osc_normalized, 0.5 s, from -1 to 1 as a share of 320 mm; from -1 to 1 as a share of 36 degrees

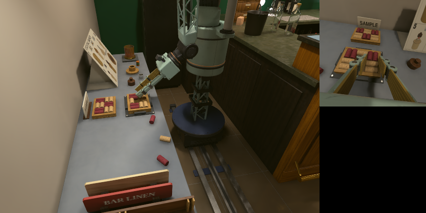R 561 422 62, 75 -2 -66, -2 -100 0, 45. Base. Camera 640 1371 625, -16 -80 -58, -98 20 -1

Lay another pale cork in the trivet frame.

[0.000, 0.000, -0.008, 0.000, -0.003, -0.003, 0.32, 0.000, 0.000, 0.000]
